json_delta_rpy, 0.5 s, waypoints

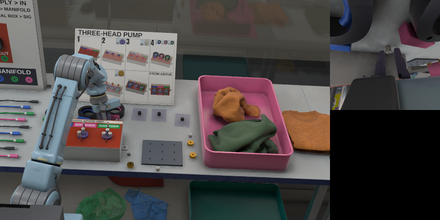R 577 -133 25, -35 -20 -91, 50 -87 0, 19. Camera -809 -322 1177, 79 -3 -61, 1 -100 5

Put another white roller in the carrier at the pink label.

{"arm": {"position": {"x": -2.2, "y": -1.5, "z": -5.2}, "grip": 0.00}}
